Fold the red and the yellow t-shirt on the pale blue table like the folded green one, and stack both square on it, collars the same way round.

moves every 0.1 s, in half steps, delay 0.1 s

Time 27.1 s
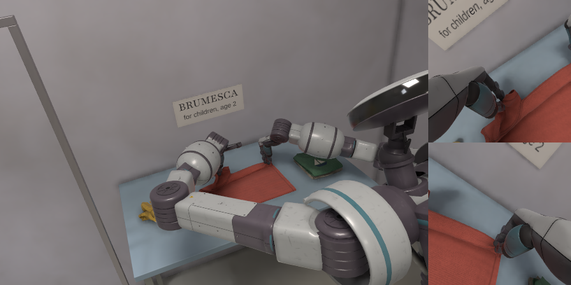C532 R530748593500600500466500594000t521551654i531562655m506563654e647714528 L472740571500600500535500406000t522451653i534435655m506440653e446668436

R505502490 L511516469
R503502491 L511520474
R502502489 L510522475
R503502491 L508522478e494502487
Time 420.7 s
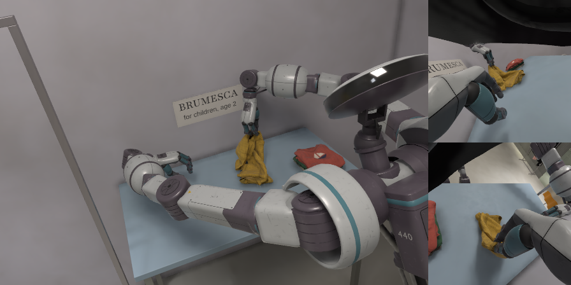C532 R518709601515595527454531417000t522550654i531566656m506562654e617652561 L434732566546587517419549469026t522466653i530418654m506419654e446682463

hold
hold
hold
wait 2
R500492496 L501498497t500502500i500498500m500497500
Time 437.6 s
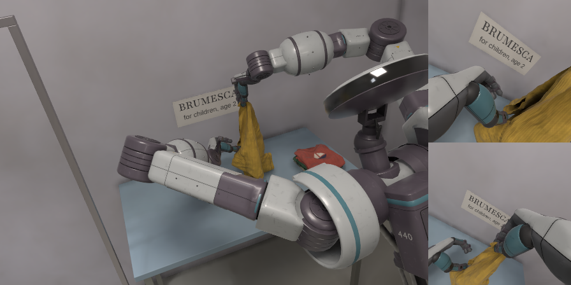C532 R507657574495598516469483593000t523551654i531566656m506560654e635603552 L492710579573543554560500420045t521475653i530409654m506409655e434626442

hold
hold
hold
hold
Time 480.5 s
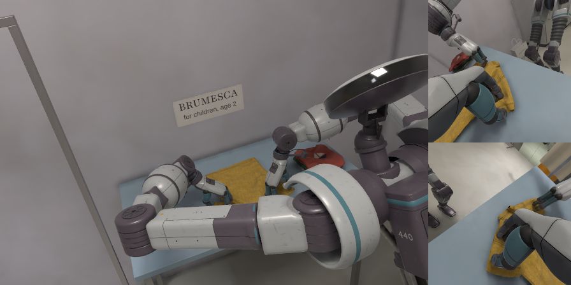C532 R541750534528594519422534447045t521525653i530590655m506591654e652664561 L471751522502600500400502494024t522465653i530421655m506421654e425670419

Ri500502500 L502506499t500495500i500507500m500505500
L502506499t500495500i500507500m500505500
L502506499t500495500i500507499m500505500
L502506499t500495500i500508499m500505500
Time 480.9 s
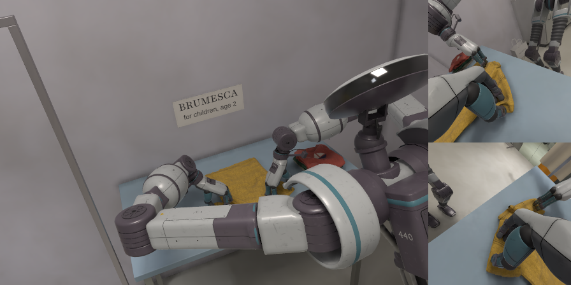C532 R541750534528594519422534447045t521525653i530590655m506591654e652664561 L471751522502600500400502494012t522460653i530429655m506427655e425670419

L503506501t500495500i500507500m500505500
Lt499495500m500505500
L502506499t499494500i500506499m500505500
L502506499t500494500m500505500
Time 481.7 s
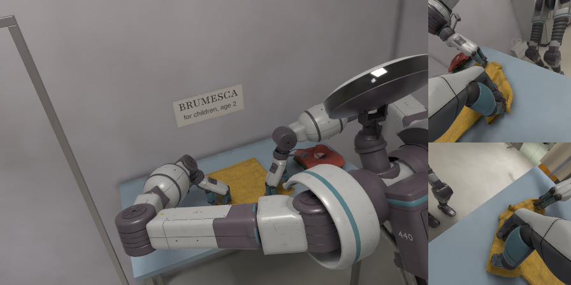C532 R541750534528594519422534447045t521525653i530590655m506591654e652664561 L473751522501600500400501494000t521454654i531436655m506438654e425670420

Lt504462484i498525489m501510495
Ri499502500
hold
hold
Ri500502500
hold
hold
Ri501501501
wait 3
L498502497
L495498496
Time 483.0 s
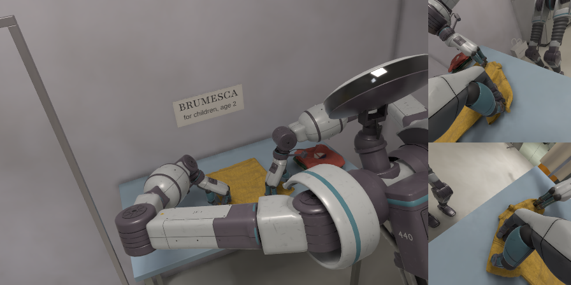C532 R540750535528594519422534447045t521525653i530591655m506591654e652664561 L473751522501600499400501494000t521453654i529437655m506439653e425670419

Ri500502500 L491492494e497488492
L489488490
L484488486501496502500
L482494483499492503500
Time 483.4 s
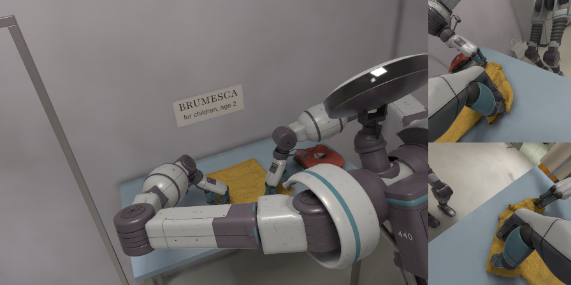C532 R540750535528594519422534447045t521525653i530591655m506591654e652663561 L471749521501600500400501494000t521453654i529437655m506439653e424668417

L479498485499490503500
L480500487498490501500
L484500489500492500500
L488500493
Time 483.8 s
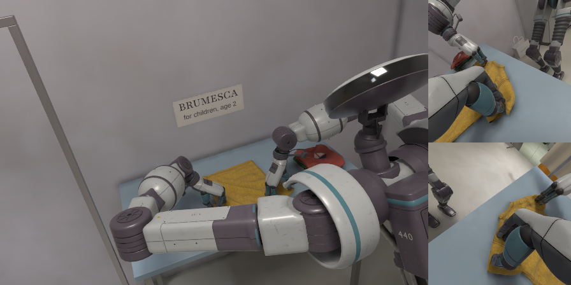C532 R540750535528594519422534447045t521525653i530591655m506591654e652663561 L467749517500600499401500487000t521453654i529437655m506439653e424667412

L492500495501498502500
L497500499
hold
hold
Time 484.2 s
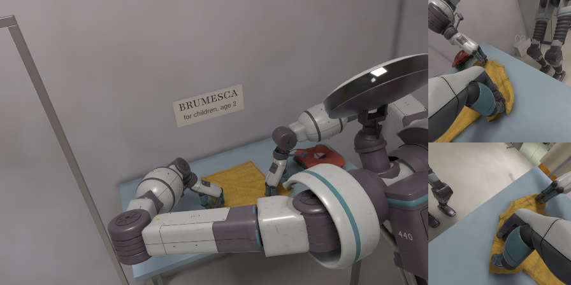C532 R540750535528594519422534447045t521525653i530591655m506591654e652663561 L466749517499600500401499486000t521453654i529437655m506439653e423667411

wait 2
R502498503
R502492506
R502490511
R503490515502498499500i500499500
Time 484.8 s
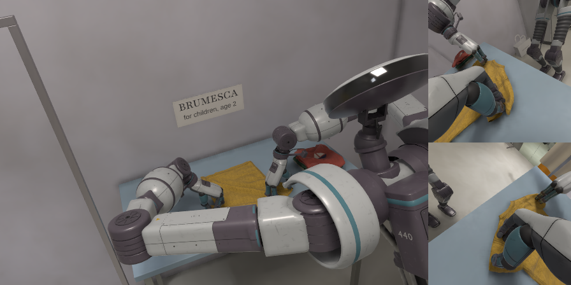C532 R541749535528594519422534447046t521525653i530592655m506591654e652663561 L466749517499600500401499486000t521453654i529437655m506439653e423667411

R505494523504494495500
R504496528505492492500
R507500529506492491500i500499500
R510500530506492491500
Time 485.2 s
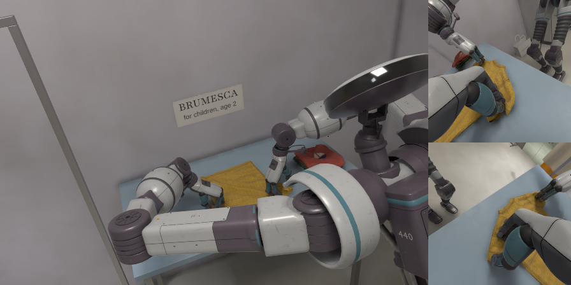C532 R542748540530593522426538445046t521525653i530591655m506591654e651661562 L466749517499600500401499486000t521453654i529437655m506439653e423667411

R515500526506494494500
R518498524504496495500e503486501
R522500524504496495500
R522500524504496495500
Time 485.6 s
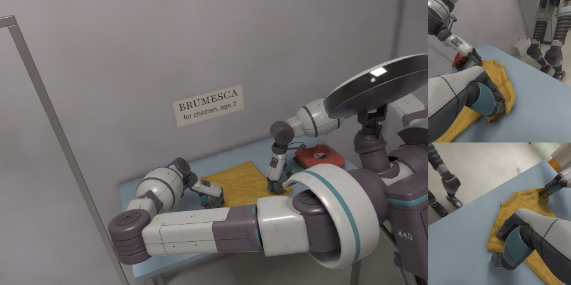C532 R545747546533590527430543443045t521525653i530591655m506591654e652659562 L466749517499600500401499486000t521453654i529437655m506439653e423667411

R522500524504498495500
R522500524504498495500
R524500523
R524500523
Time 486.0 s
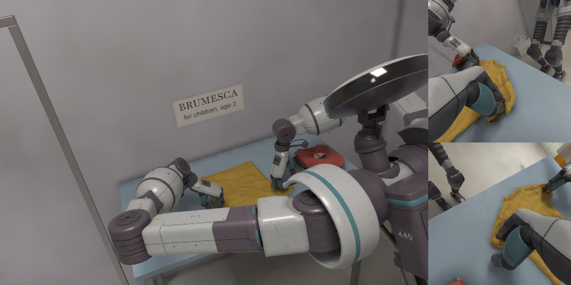C532 R550747551536588530432547443045t521525653i530591655m506591654e655658561 L466749517499600500401499486000t521453654i529437655m506439653e423667411

R524500523
R524502523
R522502519e519492497
R519500519
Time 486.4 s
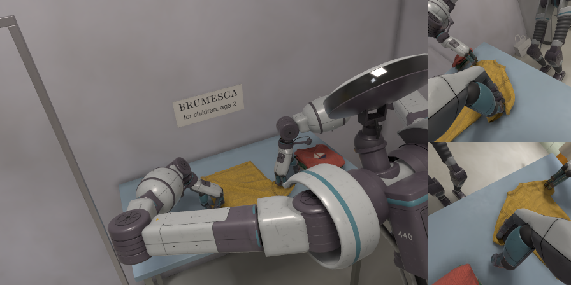C532 R555748555536588530432547443045t521525653i530591655m506591654e660658560 L466749517499600500401499486000t521453654i529437655m506439653e423667411

R513500513
R510502508
hold
hold
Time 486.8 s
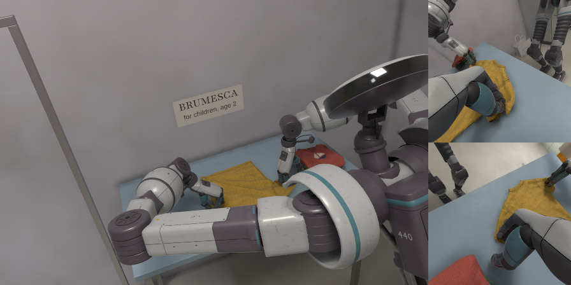C532 R557748558536588530432547443045t521525653i530591655m506591654e662658560 L466749517499600500401499486000t521453654i529437655m506439653e423667411

R500500500
hold
R501498502
R506494506
R512486511
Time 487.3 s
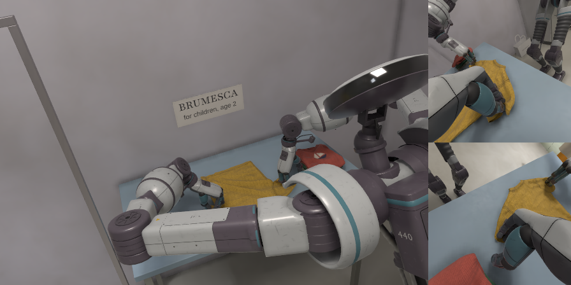C532 R558747558536588530432547443045t521525653i530591655m506591654e662657560 L466749517499600500401499486000t521453654i529437655m506439653e423667411

R511472514
R505458516
R495448515
R489444516498502501500e496472500
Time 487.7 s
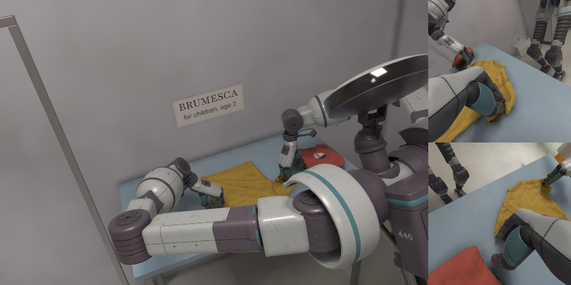C532 R559740561536588530432547443045t521525653i530591655m506591654e664654560 L466749517499600500401499486000t521453654i529437655m506439653e423667411

R476452522496504505500
R465464530495506508500
R452478536494506509500
R441478541492506510500
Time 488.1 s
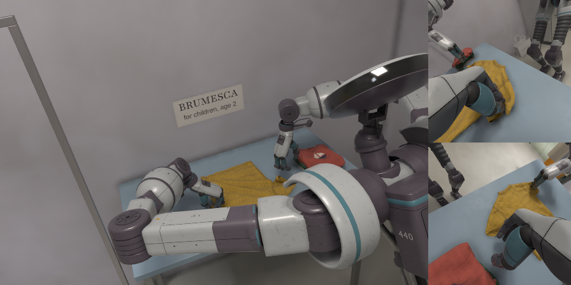C532 R552732566532591526428542444045t521525653i530591655m506591654e661652560 L466749517499600500401499486000t521453654i529437655m506439653e423667411

R432482542492508510500e449502509
R428486539494508509500
R429488534494506509500
R431494530495506510500
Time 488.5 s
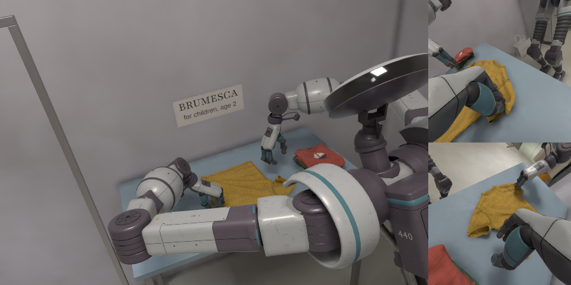C532 R537728574528594519423534445045t521525653i530591655m506591654e650653562 L466749517499600500401499486000t521453654i529437655m506439653e423667411

R435498528497506509500
R435500525497506507500e447506503
R433502522499506506500e442504502
R431504523499506506500e441508500
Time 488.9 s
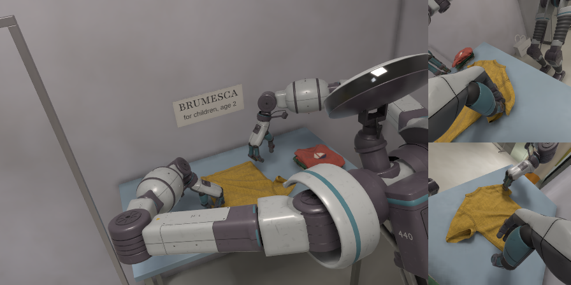C532 R524729579524596515419528448045t521525653i530591655m506591654e638656563 L466749517499600500401499486000t521453654i529437655m506439653e423667411

R430504521497506507500e440512499
R431506518497506507500e438514497
R428504518500506507500e437512495
R427506516500506507500e438512492
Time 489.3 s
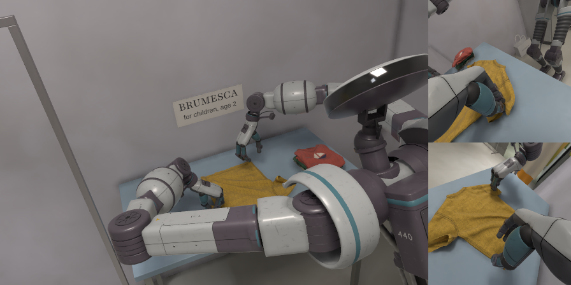C532 R509729583521597512416524451045t521525653i530591655m506591654e625658562 L466749517499600500401499486000t521453654i529437655m506439653e423667411

R427508512499504506500e434514490
R427508509497504507500e433514489
R428510506497506507500
R431508507499506506500
